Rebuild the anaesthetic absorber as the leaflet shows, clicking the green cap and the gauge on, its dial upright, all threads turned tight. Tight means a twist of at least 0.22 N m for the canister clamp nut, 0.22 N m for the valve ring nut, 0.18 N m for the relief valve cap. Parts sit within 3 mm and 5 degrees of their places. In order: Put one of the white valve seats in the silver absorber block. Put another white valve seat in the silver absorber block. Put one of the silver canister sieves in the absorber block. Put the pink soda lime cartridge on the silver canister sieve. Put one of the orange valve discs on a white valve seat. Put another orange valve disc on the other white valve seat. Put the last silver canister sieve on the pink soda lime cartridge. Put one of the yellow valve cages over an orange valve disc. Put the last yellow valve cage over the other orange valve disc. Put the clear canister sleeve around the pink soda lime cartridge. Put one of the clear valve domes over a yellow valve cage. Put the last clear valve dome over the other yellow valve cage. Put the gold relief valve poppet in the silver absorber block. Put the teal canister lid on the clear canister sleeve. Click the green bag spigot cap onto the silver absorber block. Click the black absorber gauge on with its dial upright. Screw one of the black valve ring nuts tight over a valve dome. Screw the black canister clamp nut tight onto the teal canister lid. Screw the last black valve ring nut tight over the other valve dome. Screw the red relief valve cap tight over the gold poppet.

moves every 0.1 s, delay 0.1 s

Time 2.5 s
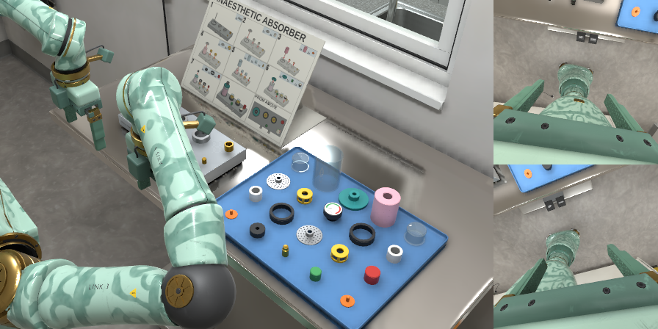C541 R469674421500600501564501423110e488649359 L421683481501600500565500424110e365629529

hold
R499496499 L499496499e497493497
R498489499e495485496 L499489499e493481492
R498481499e492475494 L498481499e491472489
R498476499e492472495 L498476499e491470489
R499478500e493475496 L499478500e493473491
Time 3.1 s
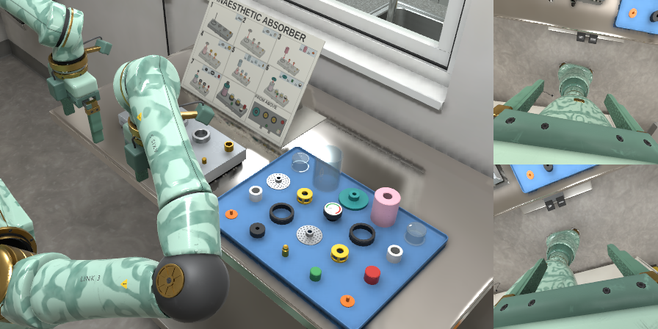C541 R469666421499600501564501423110e486640357 L420675481501600500565500424110e362618524

R501483501e495479497 L501483501e496478494
R502491501e497486498 L501491501e499485497
Le500494498
L500500500
hold
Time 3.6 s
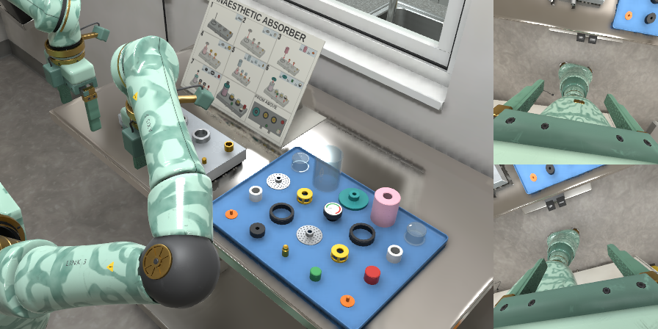C541 R469662421499600501564501423110e484634356 L421671481500600500565500424110e361612522

hold
hold
B501499500
B503496500
B506491499
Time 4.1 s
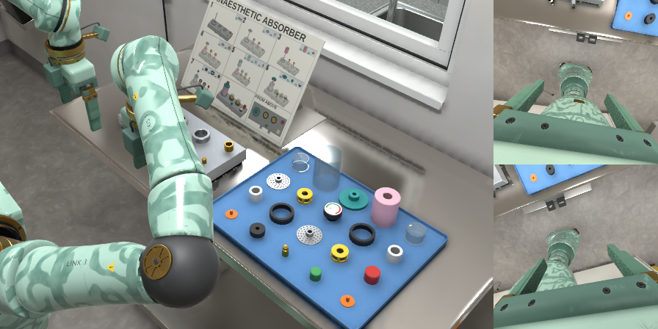C541 R470662421500600501564501423110e485634356 L421671481501600500565500424110e362611522

B509487498
B511483498
B514479498
B517475497
B519472497
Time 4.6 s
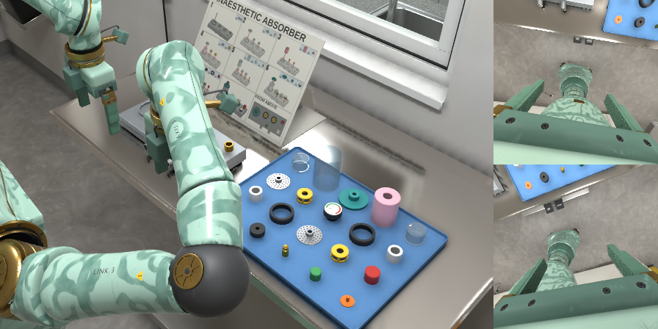C541 R482662417500600501564501423110e497634352 L434671477501600500564500423110e374611519

B521468497
B523465496
B524463495
B526461495
B528459496
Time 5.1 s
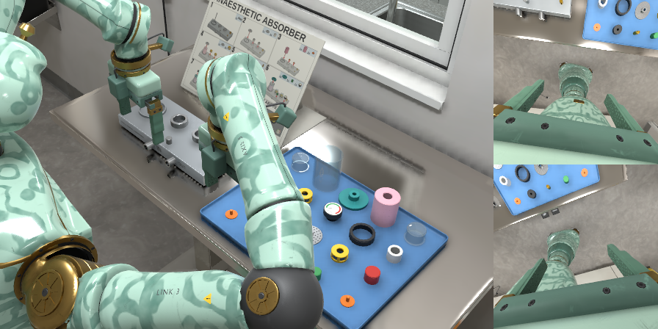C541 R504662408500600501562501422110e518634343 L457671470501600500563500422110e398611512

B528458496
B528457495
B529456495
B529457495
B529458495
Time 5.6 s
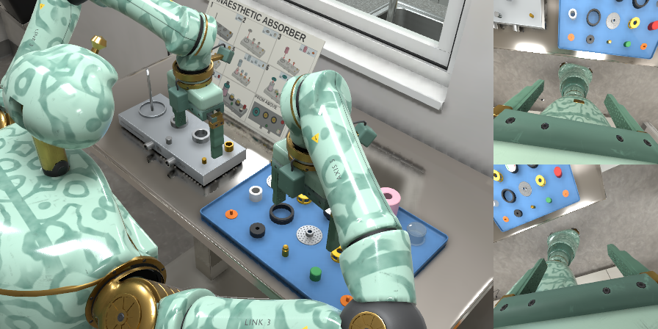C541 R532662397499600501561501421110e544634332 L486671460501600500561500421110e428611504

B528458495
B527459496
B526462496
B524464496
B522466496
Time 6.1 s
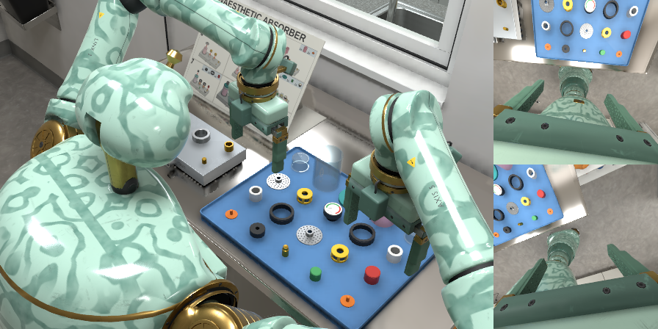C541 R557662387499600501560501420110e568634322 L512671451500600500560500420110e454611495

B521469496
B519473497
B516476498
B513480498
B511484498
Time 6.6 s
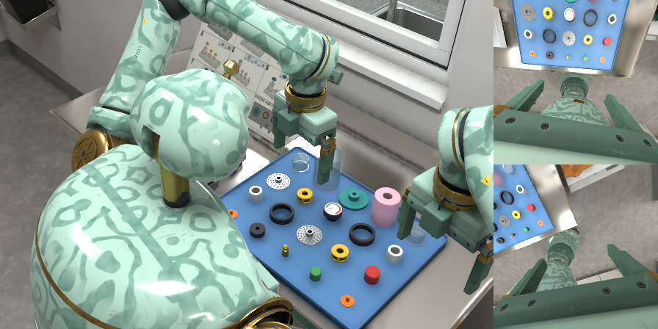C541 R573662381499600501559501419110e583634315 L529671444500600500559500419110e472611489

B508488498
B505492499
hold
hold
hold
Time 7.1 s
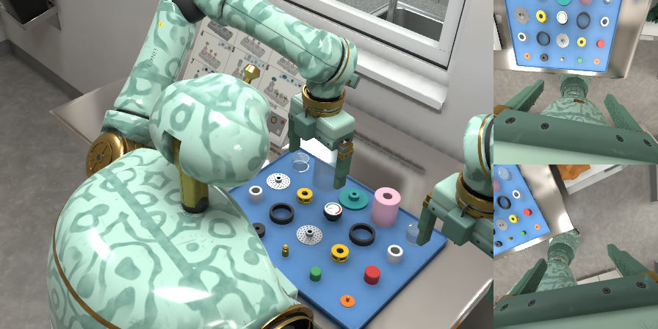C541 R577662379499600501558501419110e587634313 L533671443500600500559500419110e476611488

hold
hold
hold
hold
L495501509
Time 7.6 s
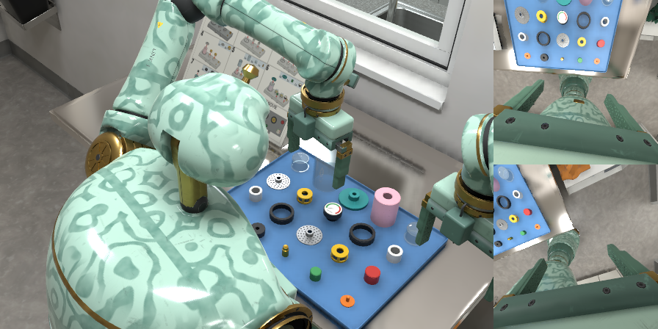C541 R577662379500600501558501419110e587634313 L533671443501600500559500419110e476611488

R500500499 L491504519500499500460
R501500498 L487516529500498500460
R502499497500501500500 L484529535500498500460
R503499496 L483536537500498500478
R503500495500501500500 L483537536500497500500
